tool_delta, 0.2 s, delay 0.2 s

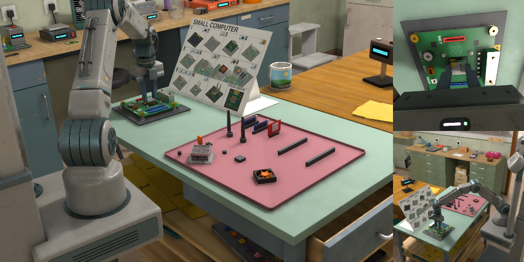R -201 577 1597, 0 100 1, 82 0 58, 29. Base. Camera 626, -2 41 91, 100 6 0

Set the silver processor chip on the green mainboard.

R500501508500500500497 B500500500
